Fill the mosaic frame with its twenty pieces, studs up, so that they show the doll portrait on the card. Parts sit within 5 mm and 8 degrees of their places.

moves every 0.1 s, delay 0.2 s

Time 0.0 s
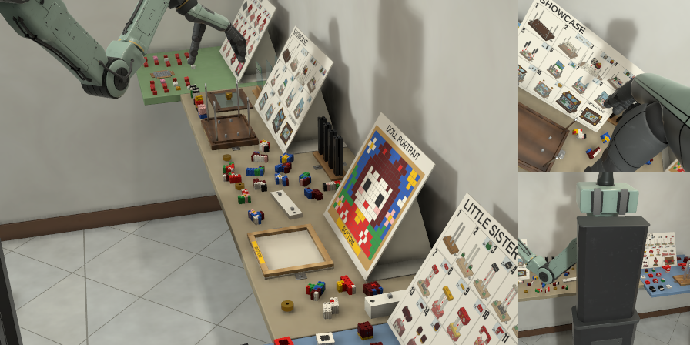C525 R463664792500600500599500515115t519487648i527625649m505626650r484626645e399651718

hold
Rm500498500
Ri497500500m500477498r500488501
Ri495500500m501448482r500451492
Ri493500499m502437455r502431465
Rm502456451r503443438
Rm502482467r504475447
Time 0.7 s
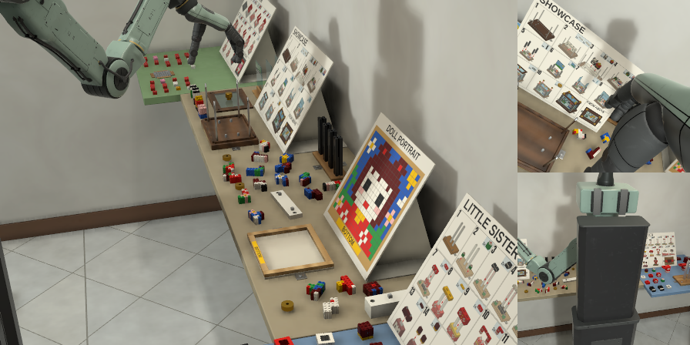C525 R463664792500600500599500515097t519487648i523624649m506583638r483589642e399651718

Rm501496487
Rm500499492r500500492
Ri500501500m500500494
R501500497t500503501i500497500
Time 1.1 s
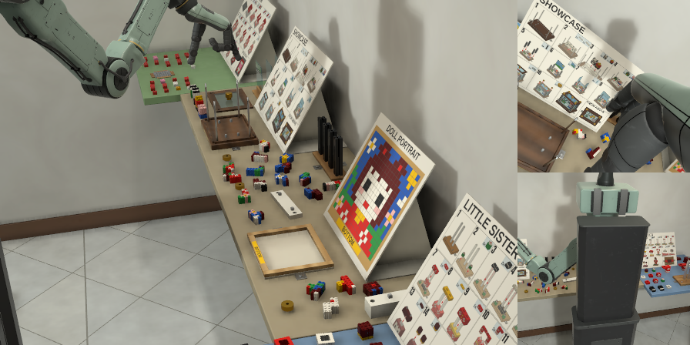C525 R463664792500600500599500515081t520487647i520621650m508553595r487548581e399651718

R502501493t500507501i500493500
R502508484t500510501i500491500
R500518472t500510500i500491500
R496524461500499502500t500510500i500491500
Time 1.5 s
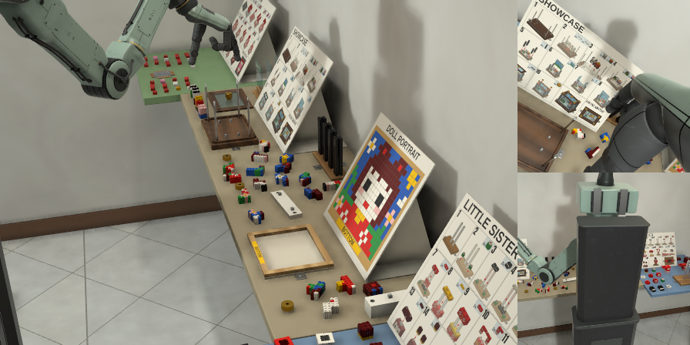C525 R464665790500600500599500515072t520493649i520615650m508553590r487548580e399653715

R492525453499498505500t500510500i500490498
R488526449498498506500t500510500i500489492
R485528450498498507500t500510495i501490487
R484534455498498507500t500511488i502491484
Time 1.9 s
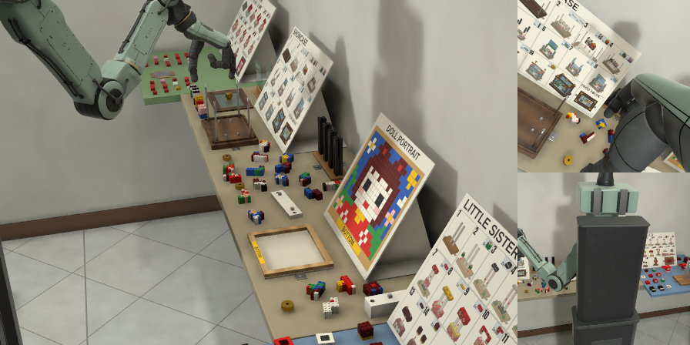C525 R460677769495600499598505517049t520507649i520599647m508553590r487548580e394664699

R485542461498498506500t501509484i502492489
R488547470499498505500t502507486
R491549480499499504500t501506491i500497498
R494546488t501505496i501496500
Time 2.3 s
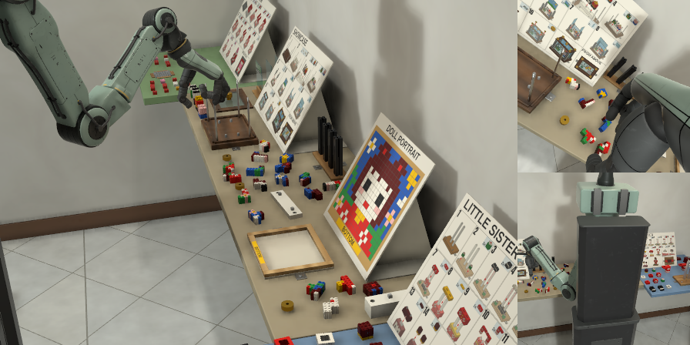C525 R453694752486599497597514520030t521521633i522588631m508553590r487548580e386672682

R497541493500499501500i500497500
R499534497t500502500i500498500
R499526499500500500500t500502500
R499515500t500501500i500499500
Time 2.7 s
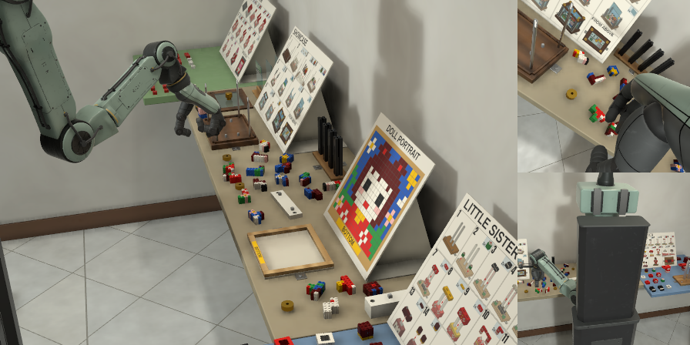C525 R451711748483598496596517521024t522525629i522584630m508553590r487548580e380674674

R500506499t500503499i500497499m500500498r500500498
R500501500t500501500i500500501m500499500r499500500
Rt500501500i500501500m500500501r500500501
Rm500500501r500500501
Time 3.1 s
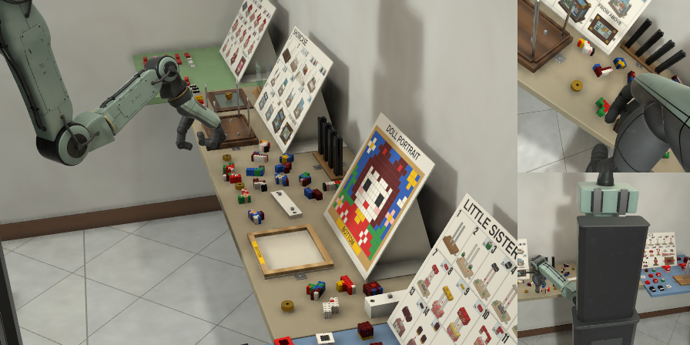C525 R451717748483599496596517521020t522528628i523582630m508553589r487548579e380675673

Rt500497500i499504500
Rt499493502i499507502
Rt496491508i498509507
Rt496490513i498509511
Rt498490515i498510516
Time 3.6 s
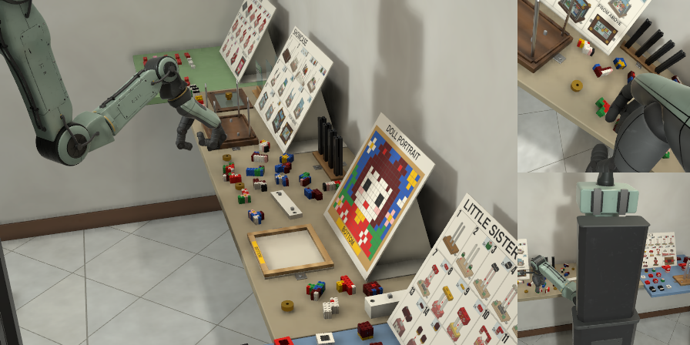C525 R450717748483599497596517521028t521523630i522589632m508552590r487548580e380675673

Rt501492511i499510512
Rt503489506i500506505
Rt503489502i500509501
Rt502488501i500511500
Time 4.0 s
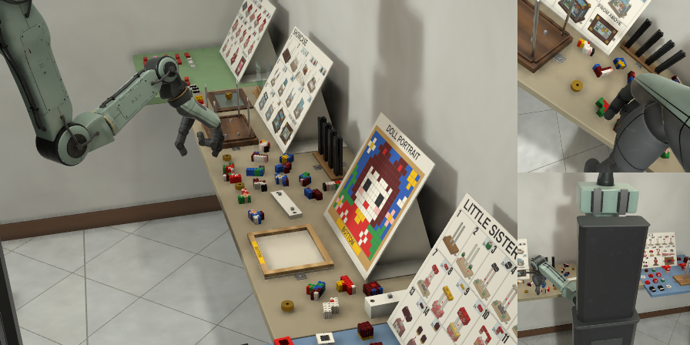C525 R450717748483599497596517521048t519511647i519604650m508552590r487548580e380675673

Rt501489500i500512500
Rt498489500
Rt498490499i501510499
hold
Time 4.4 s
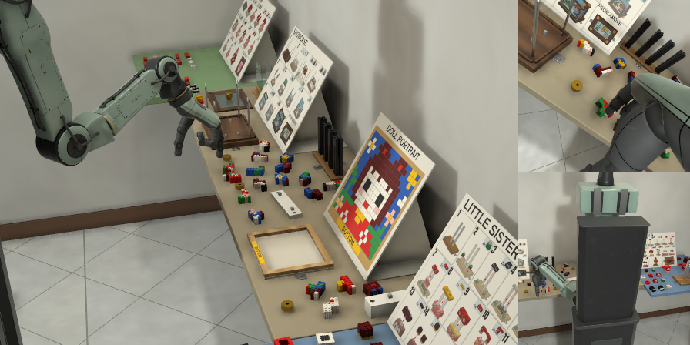C525 R450717748483599497596517521070t522495649i519617650m508552590r487548580e380675673

Ri500505499
hold
Rt500499500
R500501500
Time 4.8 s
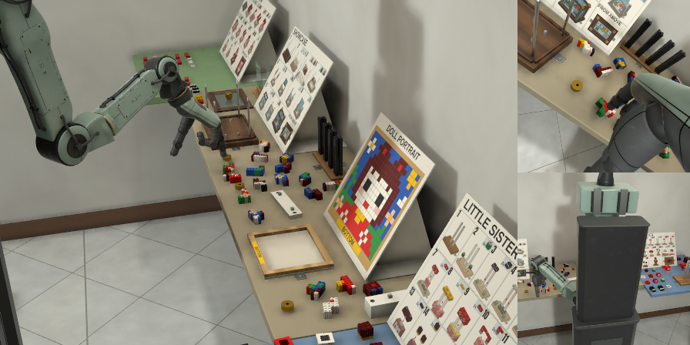C525 R450717748483599497596517521082t520488648i520626648m508552590r487548580e380675673

R502507499
R504514498
R503515498
R501512499
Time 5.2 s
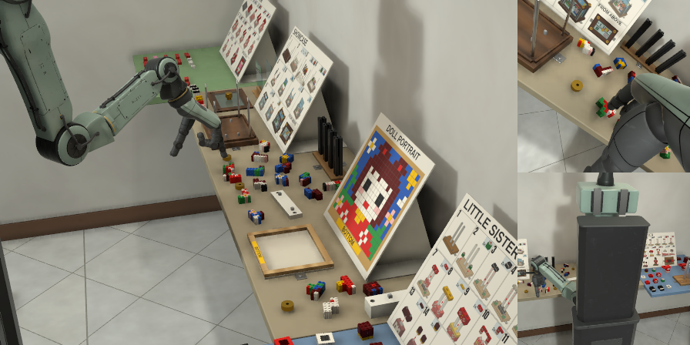C525 R451719748483599496596517521083t520487647i520625648m508552590r487548580e380675673

R500509500
R500505500
R500503500
hold
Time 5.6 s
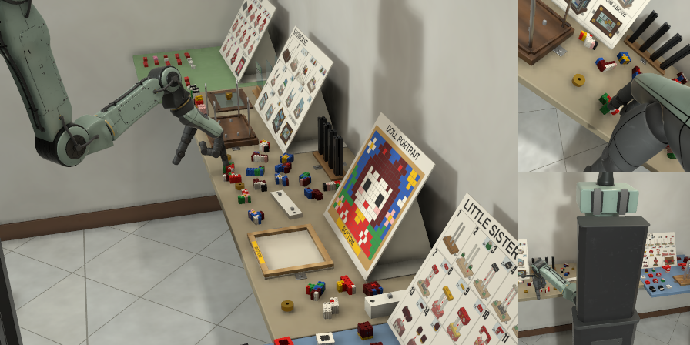C525 R452724747483599496596517521083t520487647i520625648m508552590r487548580e379675672

R503501501
R506501503
R511501506
R513501507
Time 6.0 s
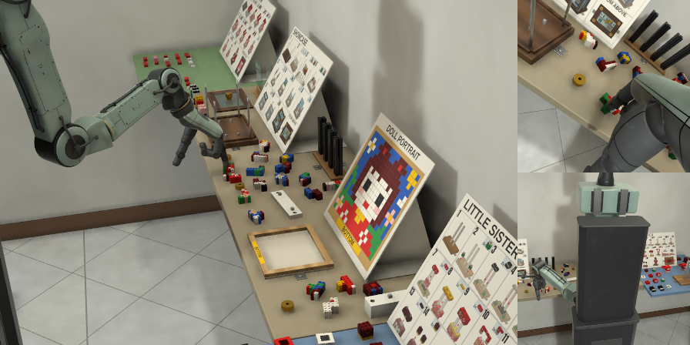C525 R452724748484599497596517521083t520487647i519625648m508552590r487548580e380675673

R512501507i501500500
R509501505
hold
R501500501i501501500
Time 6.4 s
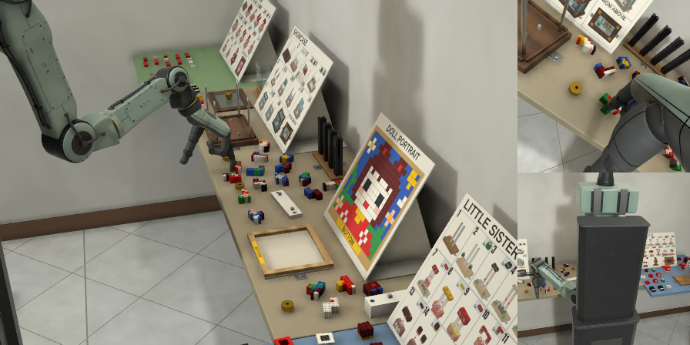C525 R458724750484599497596517521083t520487647i519624649m508552590r487548580e384673677

R500496500
R500490500
R500486500
R500485500i499500500
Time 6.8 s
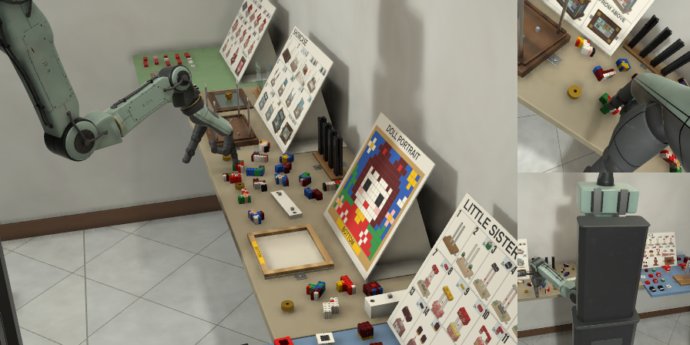C525 R458723751484599497596517521083t520487647i520625648m508552590r487548580e384673677

R500490500
hold
hold
R501498500500497499500t499502501i500499501
